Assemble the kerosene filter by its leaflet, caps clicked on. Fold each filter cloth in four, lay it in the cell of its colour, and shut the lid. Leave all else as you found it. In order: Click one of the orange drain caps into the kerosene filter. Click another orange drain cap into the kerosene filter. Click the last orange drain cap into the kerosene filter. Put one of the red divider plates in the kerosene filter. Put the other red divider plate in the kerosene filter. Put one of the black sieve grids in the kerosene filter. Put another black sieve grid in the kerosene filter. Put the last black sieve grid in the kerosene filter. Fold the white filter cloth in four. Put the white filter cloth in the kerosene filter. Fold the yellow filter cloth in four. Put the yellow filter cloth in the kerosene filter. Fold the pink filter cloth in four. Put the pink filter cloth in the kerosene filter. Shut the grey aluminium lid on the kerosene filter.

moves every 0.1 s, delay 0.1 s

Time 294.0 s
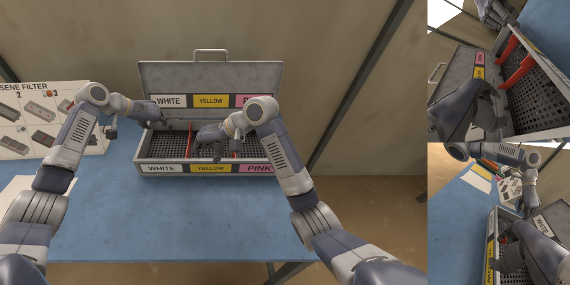C545 R497618346490600499408491537025t515519624i515575626m506543574r490540566l479539559e559617290 L446618384500591542402508481025t515481624i515426625m506456574r490460566l479461559e406600292 E500545

R543502498500508498500 L491497470492489498500
R543501498500508498500 L493499472492489498500
R543502498500508498500 L494501473491489497500e492506486
R543502498499508498500 L495502474491489497500
R543502498499508498500 L495502474492490497500
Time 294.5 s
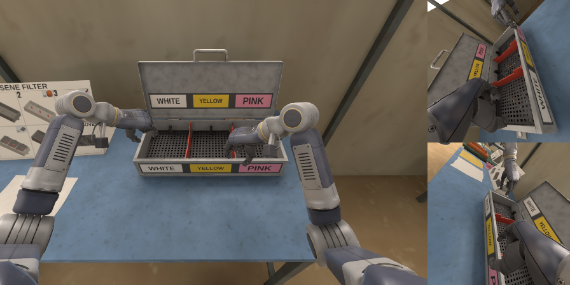C545 R521619344493600501414494551025t515519624i515575626m506543574r490540566l479539559e567622282 L441618368497596527409508460025t515481624i515426625m506456574r490460566l479461559e401606283 E500545

R543502498500508497500 L495502474492490497500
R543502498500508497500 L494502474491489498500
R543502498500508498500 L494502475491489498500
R542502498500508498500 L494502475492490497500
R540502498499508498500 L495502476492490497500
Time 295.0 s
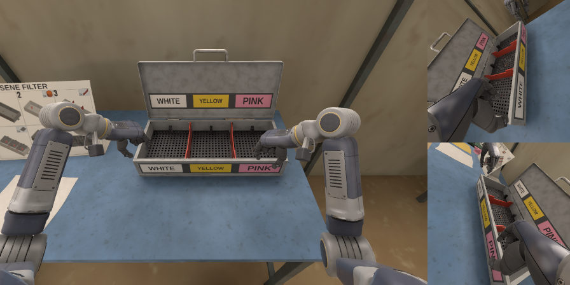C545 R544620343497600501423497564025t515519624i515575626m506543574r490540566l479539559e573624276 L437620354498599511419505441025t515481624i515426625m506456574r490460566l479461559e398611275 E500545

R534501498499507498500 L495502479493491498500
R527501499500505499500 L496502483495493499500
R519501499500503499500 L498501488496496499500e497500494
R511500499500502499500 L499500493497498499500
R505500499 L499499497499499500500
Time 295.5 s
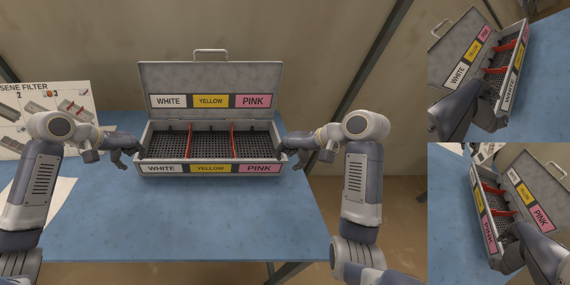C545 R559621343499600500430499571025t515519624i515575626m506543574r490540566l479539559e577625273 L435621345500600500428500431025t515481624i515426625m506456574r490460566l479461559e398614269 E500545

hold
hold
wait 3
R499499500 L500500500
hold
R499500499
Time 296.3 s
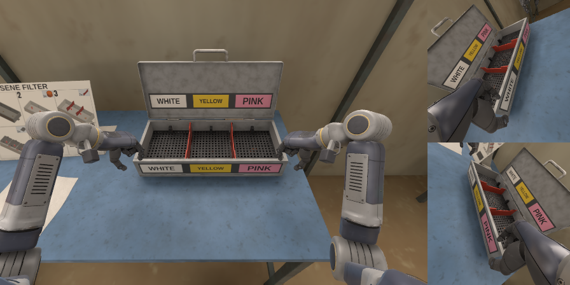C545 R560621343500600500430500572025t515519624i515575626m506543574r490540566l479539559e577624273 L435621345500600500428500431025t515481624i515426625m506456574r490460566l479461559e397614269 E500545

hold
hold
hold
B499503500
B498509500
B497516500
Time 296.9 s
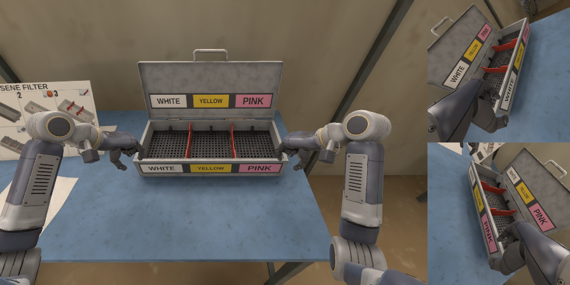C545 R560622343499600500430500572025t515519624i515575626m506543574r490540566l479539559e577625273 L435621345500600500428500431025t515481624i515426625m506456574r490460566l479461559e397614268 E500545

L497500498 B496522500
B494529500
B493535500
B492540500
B491544500
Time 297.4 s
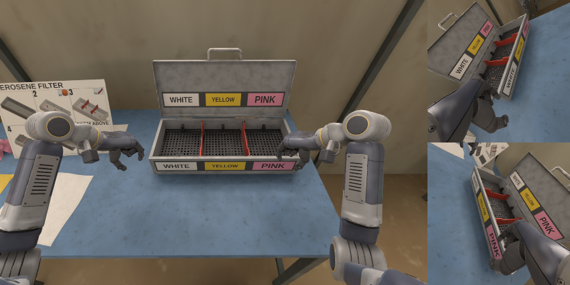C545 R560622343500600500430500572025t515519624i515575626m506543574r490540566l479539559e579625273 L435621345500600500428500431025t515481624i515426625m506456574r490460566l479461559e399614269 E500545

B489549500
B488554500
B488558500
B488562499
B487565499
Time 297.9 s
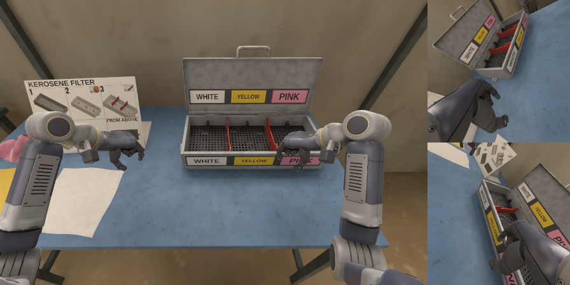C545 R560622343500600500430500572025t515519624i515575626m506543574r490540566l479539559e580625273 L435621345500600500428500431025t515481624i515426625m506456574r490460566l479461559e401614269 E500545

B486567500
B485568500
B485570500
B485571500
B486570500
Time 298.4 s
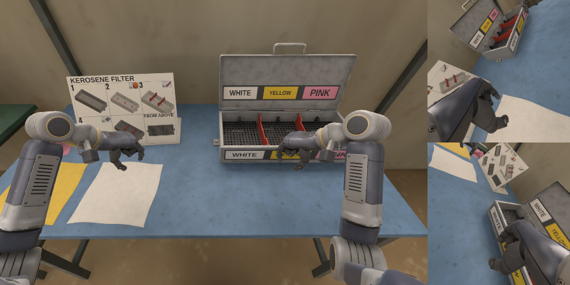C545 R560622343500600500430500572025t515519624i515575626m506543574r490540566l479539559e577625273 L435621345500600500428500431025t515481624i515426625m506456574r490460566l479461559e397614268 E500545

B486569500
B486569500
B486567499
B487565499
B487562500
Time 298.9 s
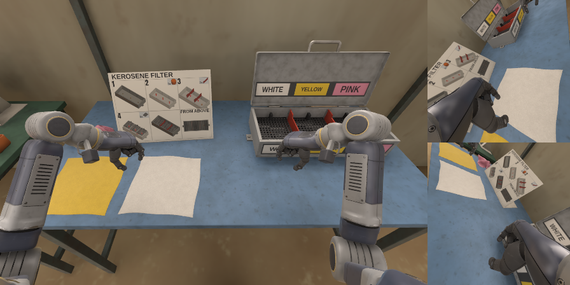C545 R560622343500600500430500572025t515519624i515575626m506543574r490540566l479539559e581625274 L435621345500600500428500431025t515481624i515426625m506456574r490460566l479461559e401614269 E500545

B488558500
B489554500
B490550500
B490545500
B491540500
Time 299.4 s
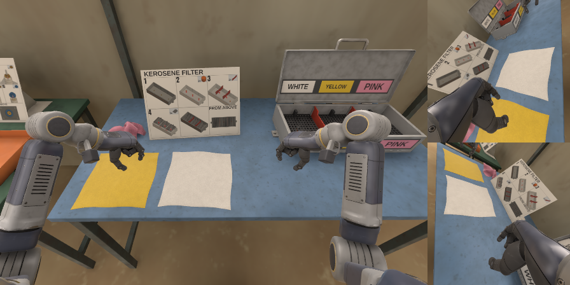C545 R560622343500600500430500572025t515519624i515575626m506543574r490540566l479539559e580625273 L435621345500600500428500431025t515481624i515426625m506456574r490460566l479461559e400614269 E500545

B493534500
B494528500
B495522500
B497516500
B498510500
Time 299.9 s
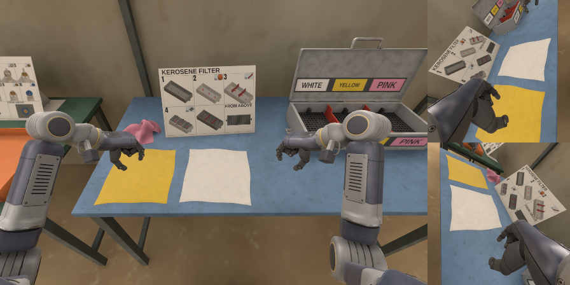C545 R560622343500600500430500572025t515519624i515575626m506543574r490540566l479539559e579625273 L435621345500600500428500431025t515481624i515426625m506456574r490460566l479461559e399614269 E500545

hold
hold
L502499499t500501500i500499500
R499501498500501500500t500498500i500502499 L504500498t500502500i500497500
R494502497500502500500 L507502498500499500500
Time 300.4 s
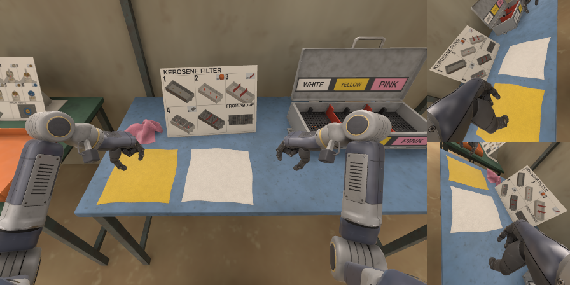C545 R560622343500600500430500572025t515519624i515575626m506543574r490540566l479539559e577625273 L435621345500600500428500431025t515481624i515426625m506456574r490460566l479461559e397614269 E500545

R488505495500504500500i500502500 L514505497500497500500
R484507494500506500500 L521508495500496500500
R480511493500508500500 L528511493500495500500
R477513491500509500500 L534512493500494500500
R474514490501510500500 L537513493501493500500
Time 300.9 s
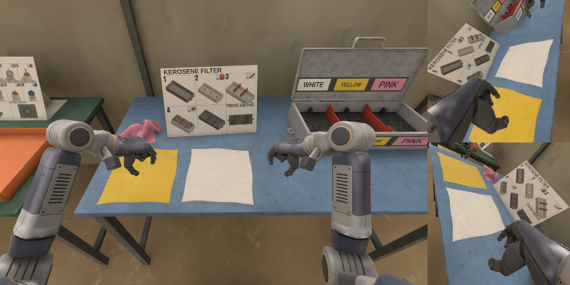C545 R551626340500600500439500579028t515517624i515577626m506543574r490540566l479539559e573628269 L446626342500600500433500426028t515483624i515423625m506456574r490460566l479461559e402618268 E500545

R473514490501511500500 L538514493501493500500
R472514490500510500500 L538514492500493500500e515510500
R472514490500510500500 L538514492500493500500e514508502
R473515490500511500500 L538514493500493500500
R475516490500510500500 L537515493500493500500
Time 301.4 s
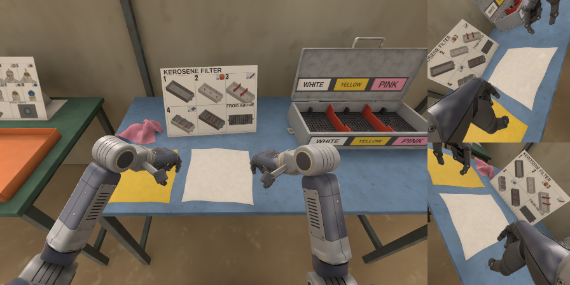C545 R536634336500600500455500590028t515517624i515577626m506543574r490540566l479539559e564634259 L467633339500600500444500417028t515483624i515423625m506456574r490460566l479461559e410624267 E500545

R481519492500507500500 L532518494500494500500
R487522495500505500500 L525520495500496500500
R493522497 L514522496
R498519499 L505522498501499500500
R500513499 L500517499
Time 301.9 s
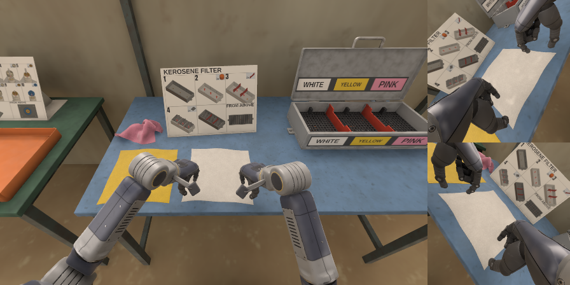C545 R528645333500600500465500594028t515517624i515577626m506543574r490540566l479539559e557638249 L480644336500600500450499413028t515483624i515423625m506456574r490460566l479461559e419629265 E500545

R501508499 L499511499
hold
hold
L500499500
hold
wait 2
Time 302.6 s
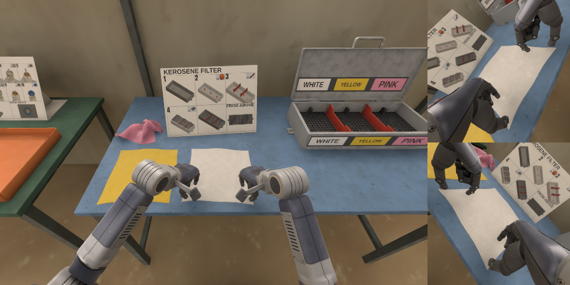C545 R529649333500600500465500594028t515517624i515577626m506543574r490540566l479539559e556638246 L480649336500600500451500413028t515483624i515423625m506456574r490460566l479461559e421631261 E500545

L499499499
R500500499
hold
L500500499
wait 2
R500500499 L500501499
R500502499 L500502499
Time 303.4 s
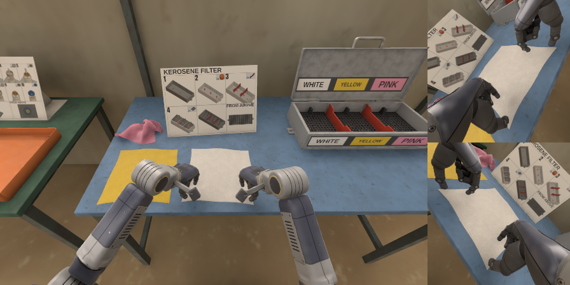C545 R529649333500600500465500594028t515517624i515577626m506543574r490540566l479539559e556638246 L479649336500600500451500413028t515483624i515423625m506456574r490460566l479461559e421632261 E500545

R499505499 L500504499
R499507499 L500506499
R499507499 L500508499
R500507500 L500508499e499500497
R500505499 L500506499
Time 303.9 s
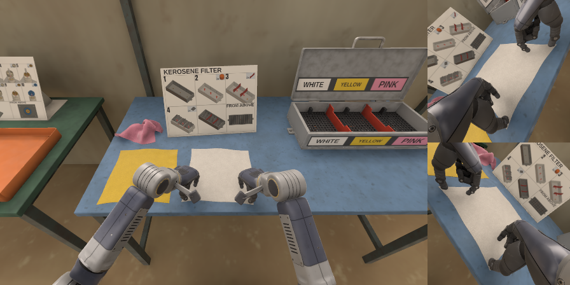C545 R528652333500600500465500594028t515517624i515577626m506543574r490540566l479539559e556638245 L479652336500600500451500413028t515483624i515423625m506456574r490460566l479461559e421632259 E500545

R500503499
L500501499
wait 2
Lt500501501
Rt500504500i500495500 Lt500496500i500504500
R500501499t500512500i500488500 Lt500488500i500512500
Ri500487500 L500502499
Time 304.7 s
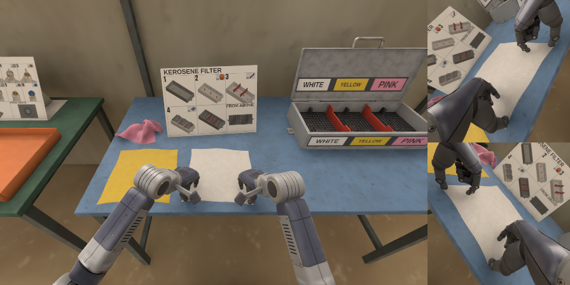C545 R528653333500600500465500594027t515518624i515576626m506543574r490540566l479539559e555638244 L479653336500600500451500413027t515482624i515423625m506456574r490460566l479461559e421632259 E500545

R500502500t500511500i500493500 Lt500489500i500511500
Rt500504500i500494499 Lt501494499i501508498m500500499r500500499
R501502499t500503500 Lt502486496i503517495m500500497r500500497l500500497
Rt500506498i501489497m500500499 Lt503480493i504522492
Rt501514496i502484495m500500497r500500497l500500498 Li503516495m500500497r500500497
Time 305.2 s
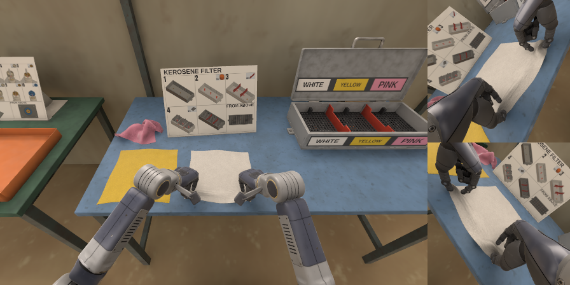C545 R528653334500600500465500593009t515529624i515564625m506543574r490540566l479539559e555638244 L479653336500600500451500413004t515468623i516440624m506456573r490460565l479461559e421633259 E500545

Rt502519493i504480493 Lt501489497i501509497m500500497r500500497l501499498
Rt501514495i502487495m500500497r500500497l501500497 Lt501489496i501510496m500500497l501499498
Rt501509497i501492497m500500497r500500497 Lt501489497i501509497m500500497r500500497l501499498
Rt500506498i500494498m500500497r500500497l501501498 Lt501494498i501506498m500500497r500500497l500500498
Rt500503500i500497500m500500497r500500497l500500498 Lt500497500i500503500m500500497l500500498
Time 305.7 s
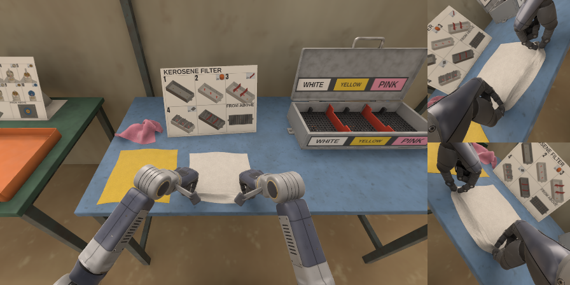C545 R528654333500600500465500594000t516538622i517553623m507544570r490540562l479539556e555638244 L479653336500600500451500413000t516461622i517446623m507456568r491460560l479460555e421633258 E500545

Rt500501500i500499500m500500497r500500497l500500498 Lt500499500i500501500m500500497r499499498l500500498
Rt500500501i500500501m500500497r500501498l500500498 Lt500501501i500499501m500499498l500499499
Rt500499501i500501501m500501498l500501499 Li500499501m500499500r499498500
Rt500498501i500501501m500500501r499502500l500501500 Lt500502501i500498501m500500502r500499501l500500501
Rt500500501i500499500m500500503r499501502l500500502 Lt500501500i499500500m500501504r500500503l500501503
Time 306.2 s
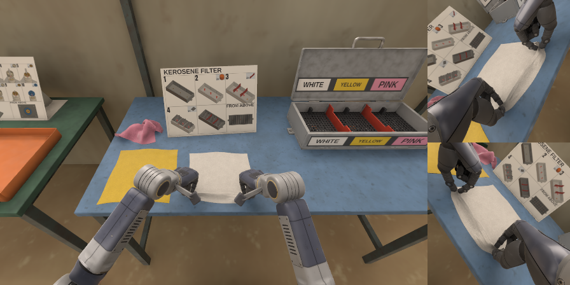C545 R528653333500600500465500594000t515537623i517554624m507544565r491541559l479540553e555638244 L479653336500600500451500413000t516462623i517446624m507455564r490459558l478459552e421633258 E500545

Rt501507498i501492498 Lt501494498i501506498
Rt501514495i502485494m499500500r500500501l501500500 Lt501487495i502513495m499500500r500499500l501500500
Rt502518493i503482492m500500497r500501498l500501498 Lt502484494i503516493m500500497r500499498l501499498
Rt502519493i504482492 Lr500499497
Ri503482492m500500497r500501497l500501498 Lt502484494m500500497l500499498
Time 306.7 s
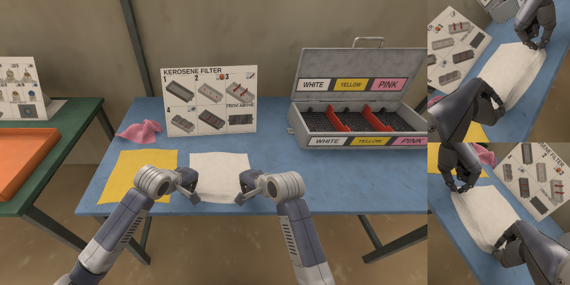C545 R528653333500600500465500594000t516538623i517552624m506544567r490542560l479540554e555638244 L479653336500600500451500413000t516461623i517447624m506456567r490458559l479459554e421633258 E500545

Rm500501498l500501498 Lm500499498r500499498
Rm500501498r500501498 Lt501484494m500499498l500500499
Rt501519492i502481491 Li502516493l500500499
hold
Lt502483494r500500499
hold
R500500499 L500500500i503517493
R500498500 L500498500t502483493
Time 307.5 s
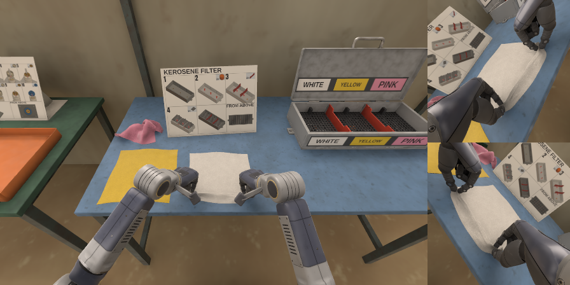C545 R528653334500600500465500594000t516538624i518552625m506545563r490543556l478542551e555638244 L479653336500600500451500413000t516460623i517446624m507455563r490457556l478458551e421633258 E500545

R500495500 L501495500
R500491501 L501491501i501518492
R501487501 L500487501t500482493
R501486502 L500485502
R501486504 L500486504t502481493
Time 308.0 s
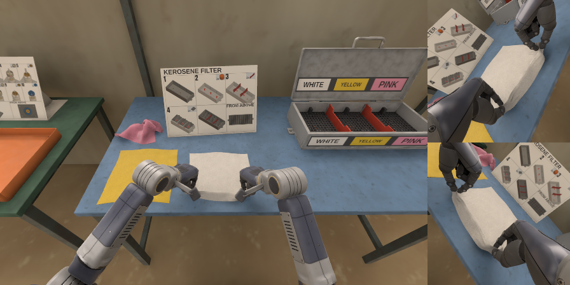C545 R528649334500600500465500594000t516538624i518552625m506545563r490543556l478542551e556638246 L479649337500600500451500413000t515461623i516447625m507455563r490457556l478458551e420631261 E500545

R501486507 L500487507
R501486508 L501487508t502481492
R501487509 L501487509i504519491
R501488508 L501487508
R501488508 L501488508
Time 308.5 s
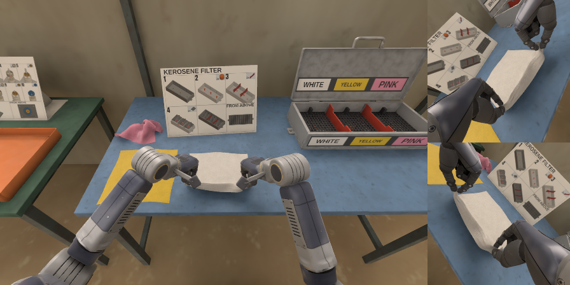C545 R529642338500600500465500594000t516538624i518552625m506545563r490543556l478542551e559636255 L480642341500600500451500413000t515460624i516447625m507455563r490457556l478458551e418627269 E500545

R500489506 L500490507
R500491505 L500492505
R500495503 L500494503
R501497502 L500496501
L500498500
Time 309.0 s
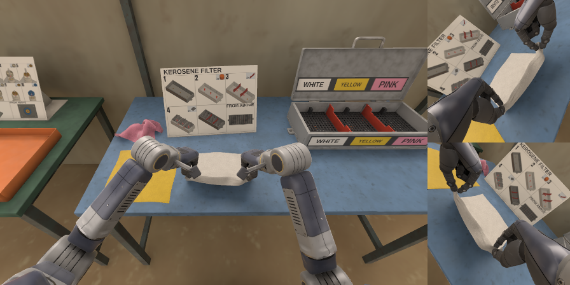C545 R529638342500600500465500594000t516538624i518552625m506545563r490543556l478542551e561634261 L480638345500600500451500413000t515460624i516447625m507455563r490457556l478458551e417624275 E500545

R500499499
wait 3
R500497499501500500500 L500497499
R501495499 L500495498501500500500
R501491499502499500500 L500491497503499500500
R501486499504499500500 L500486497504498500500
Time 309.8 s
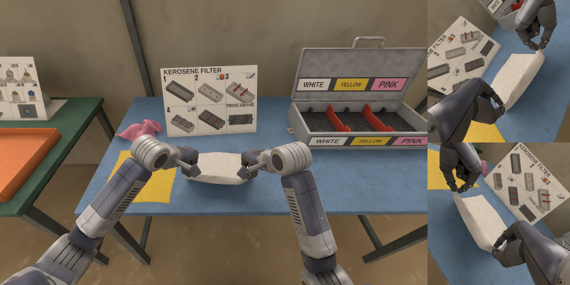C545 R529636342500600501465499594000t516538624i518552625m506545563r490543556l478542551e561634262 L480636345500600501451501413000t515460624i516447625m507455563r490457556l478458551e417623276 E500545

R501481499505498500500 L501482497504498500500
R502478499506498500500 L501478496505498500500e497495506
R502477499506498500500 L501477496506498500500e496495505
R502477498506498500500 L501477495507498500500e498495505
R501476497507498500500 L501476494507498500500
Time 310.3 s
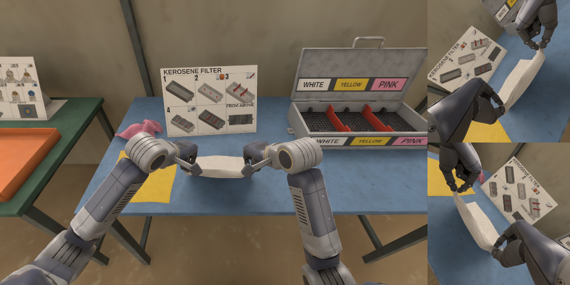C545 R530627342500600510462491592000t516538624i518552625m506545563r490543556l478542551e562633264 L480627344500600510454509412000t515460624i516447625m507455563r490457556l478458551e416622277 E500545

R501476496507498500500 L500476494506498500500
R501477494507498500500e506496506 L500477493506499500500
R501477493507499500500 L501477493507499500500
R501477492507500500500 L501477492507499500500
R500478492506500500500 L500477491507500500500
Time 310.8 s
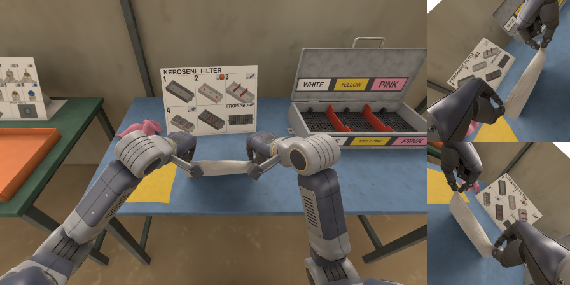C545 R530614341500597523459479589000t516538624i518552625m506545563r490543556l478542551e564631267 L481614341500597523457520412000t515460624i516447625m507455563r490457556l478458551e416620281 E500545

R500478491506500500500 L500478491507500500500
R500479491507500500500 L500479491507500500500
R500482493506500500500 L500482492505500500500
R500485494504500500500 L500485494504500500500
R500490495503500500500 L500490496503500500500e497494505
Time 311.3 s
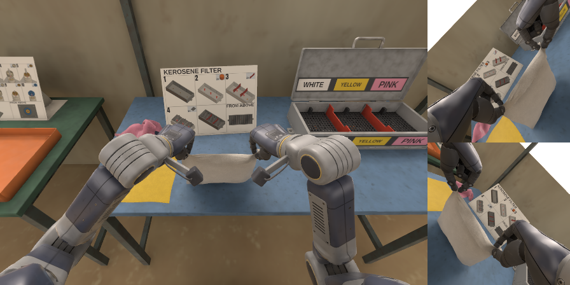C545 R530602337500594535459469585000t516538624i518552625m506545563r490543556l478542551e565630270 L481602337500594534457531415000t515460624i516447625m507455563r490457556l478458551e416617284 E500545

R500494497 L500494497502500500500
R500497498
hold
hold
hold
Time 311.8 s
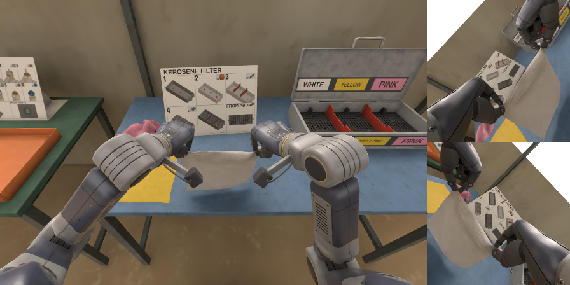C545 R530599336500593537459466585000t516538624i518552625m506545563r490543556l478542551e565629272 L481599337500593537457534416000t515460624i516447625m507455563r490457556l478458551e415616285 E500545

hold
hold
hold
hold
R500499499501500500500
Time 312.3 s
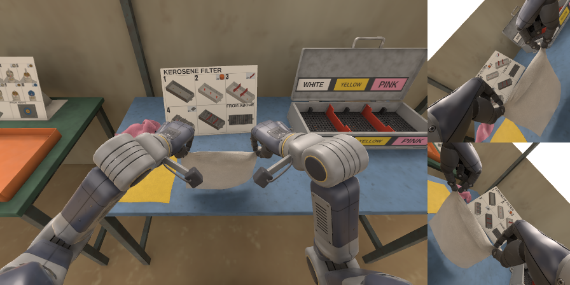C545 R530599336500593537459466585000t516538624i518552625m506545563r490543556l478542551e565629272 L481599337500593537457534416000t515460624i516447625m507455563r490457556l478458551e415616285 E500545

hold
hold
hold
hold
hold
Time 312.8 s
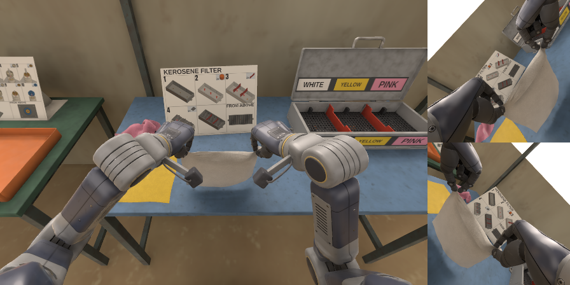C545 R530599336500593538459466584000t516538624i518552625m506545563r490543556l478542551e565629271 L481599337500593537457534416000t515460624i516447625m507455563r490457556l478458551e415616285 E500545

hold
hold
hold
hold
hold
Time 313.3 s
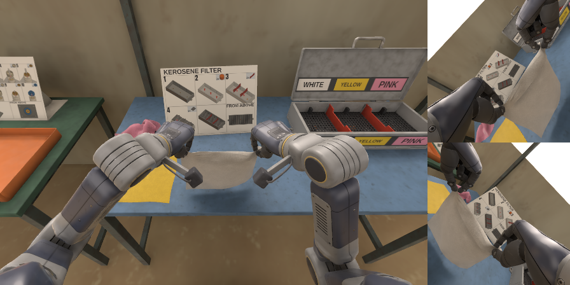C545 R530599336500593538459466584000t516538624i518552625m506545563r490543556l478542551e565629271 L481599337500593537457534416000t515460624i516447625m507455563r490457556l478458551e415616285 E500545

hold
hold
hold
hold
hold
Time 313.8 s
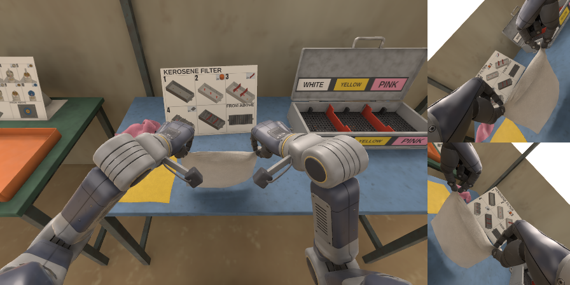C545 R530599336500593538459466584000t516538624i518552625m506545563r490543556l478542551e565629271 L481599337500593537457534416000t515460624i516447625m507455563r490457556l478458551e415616285 E500545

hold
hold
hold
R500501501 L500500500
R500503503499500500500 L500502502
R500505505 L500504506499500500500
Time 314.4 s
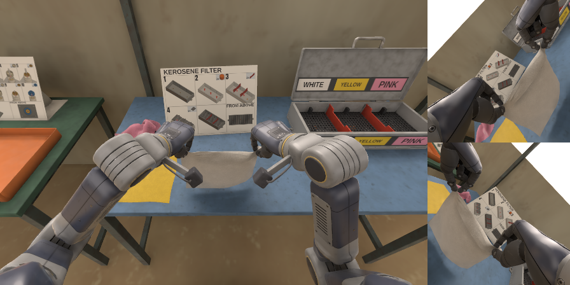C545 R530599336500593538459466584000t516538624i518552625m506545563r490543556l478542551e565629271 L481599337500593537457534416000t515460624i516447625m507455563r490457556l478458551e415616285 E500545

R500506508499500500500 L500507509
R500509512498500500500 L500509512499500500500
R500511515498500500500 L500511515498500500500
R500511517498500500500 L500511517497500500500
R500511518497500500500 L500511518497500500500
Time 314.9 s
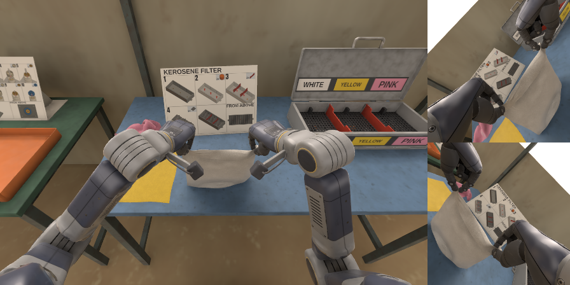C545 R530604342500594534459469586000t516538624i518552625m506545563r490543556l478542551e565630271 L481604343500594535457531415000t515460624i516447625m507455563r490457556l478458551e415617284 E500545

R500510519497500500500 L500511518497500500500
R500510519497500500500 L500510518497500500500
R500510518497500500500 L499509518497500500500
R500510518496500500500 L499509519496500500500
R500510519496500500500 L500510519496500500500
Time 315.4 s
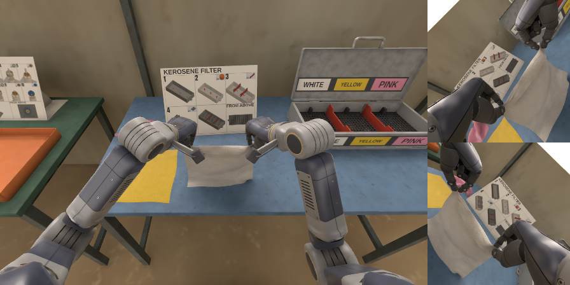C545 R530610353500596528459474587000t516538624i518552625m506545563r490543556l478542551e565628274 L481610353500596528457525413000t515460624i516447625m507455563r490457556l478458551e416616285 E500545

R500510519497500500500 L500511518497500500500e500494506
R500511517497500500500 L500511517497500499500
R500512516497500500500 L499512517497500500500
R499513516497500500500 L500513516496500500500
R500513516497500500500 L500513516496500500500
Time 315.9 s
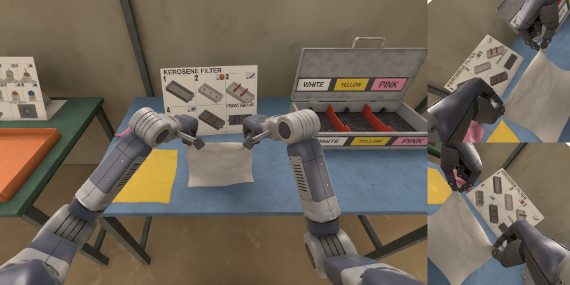C545 R531617363500598521459481589000t516538624i518552625m506545563r490543556l478542551e566625279 L481617363500598521457519412000t515460624i516447625m507455563r490457556l478458551e417613289 E500545

R500514516497500500500 L499514516497500500500
R500514516496500500500 L499514516497500500500
R500513516496500500500 L500514515497500500500
R500514515497500500500 L500514515497500500500
R500515515497500500500 L499514515496499500500
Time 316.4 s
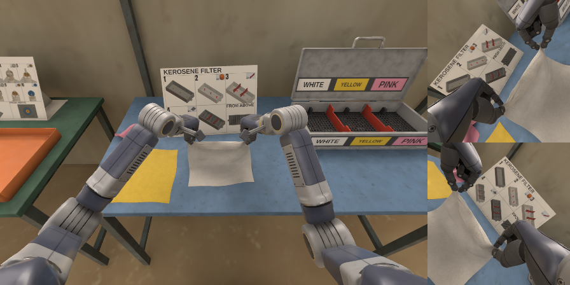C545 R531624371500599514458487590000t516538624i518552625m506545563r490543556l478542551e565622283 L481624371500599514457513411000t515460624i516447625m507455563r490457556l478458551e420611292 E500545

R500515514496500500500 L500514515496500500500
R500515514497500500500 L500515514497500500500
R500515513497500500500 L500515512497500499500
R500512510497500500500 L500513510497500499500
R500509507498500500500 L499510508498500500500
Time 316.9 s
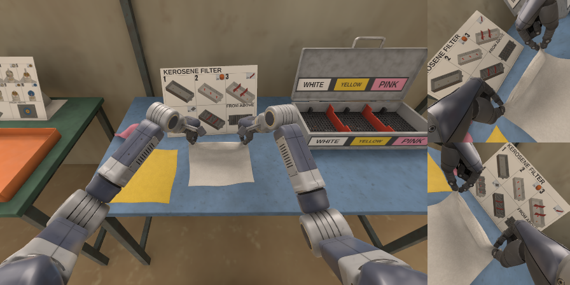C545 R531634380500600506458494591000t516538624i518552625m506545563r490543556l478542551e564618287 L481634380500600506457506410000t515460624i516447625m507455563r490457556l478458551e423609296 E500545

R500507505499500500500 L500506505
R500503503 L500503502
R500501500 L500501500500500500500
hold
hold
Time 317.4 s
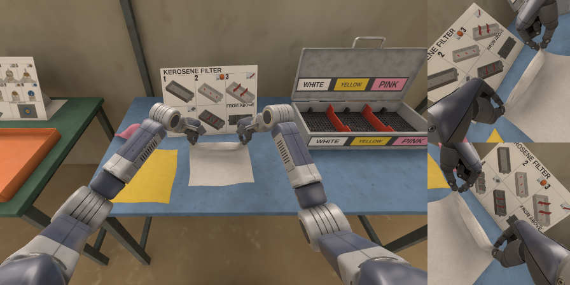C545 R531637383500600504458496591000t516538624i518552625m506545563r490543556l478542551e563617289 L481637383500600504457504410000t515460624i516447625m507455563r490457556l478458551e425608297 E500545

R500499499
hold
R500499498 L500499498
R500499496499500500500 L500499496499499500500
R500499493499499500500 L500499492
R500498490499498500500 L501499489499499500500e496501498
R501498487498498500500 L502499486499498500500
